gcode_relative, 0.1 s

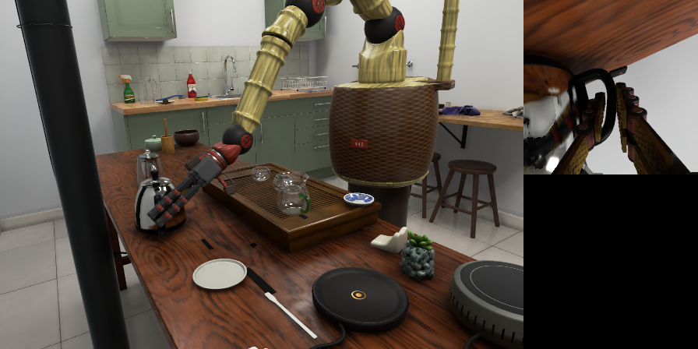R 863 -213 818, 82 -21 -53, 44 82 35, 15. Base. Camera 1308 469 1144, -74 -60 -29, -62 78 -4

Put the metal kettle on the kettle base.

G91 G1 X0.0 Y0.0 Z0.0 A0.0 B0.0 C0.0 S0.0
